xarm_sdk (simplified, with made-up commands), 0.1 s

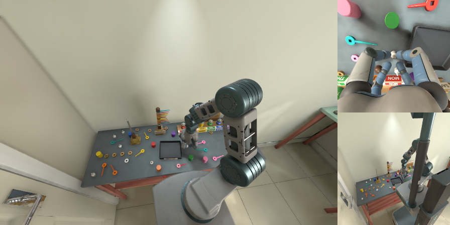R 375 -71 47, 0 0 -100, 77 63 0, 26, tips 0 -23 157, 22 0 157, 0 22 157, -22 0 157. Base. Camera 17 145 788, 66 -16 -73, -23 -97 0
arm.set_servo_cartesian([374.6, -70.9, 47.4, 179.9, -0.2, 129.3])
arm.set_gripper_position(137)
arm.move_thumb(0.0, -22.7, 157.3)
arm.move_index(22.4, 0.0, 157.3)
arm.move_middle(0.0, 22.1, 157.3)
arm.move_ring(-22.0, 0.0, 157.5)
base.move(0.0, 0.0, 0.0)

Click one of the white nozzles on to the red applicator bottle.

arm.set_servo_cartesian([374.7, -71.0, 32.4, 179.9, -0.2, 129.3])
arm.set_gripper_position(101)
arm.move_thumb(0.0, -17.7, 157.3)
arm.move_index(17.4, 0.0, 157.3)
arm.move_middle(0.0, 17.0, 157.3)
arm.move_ring(-17.0, 0.0, 157.5)
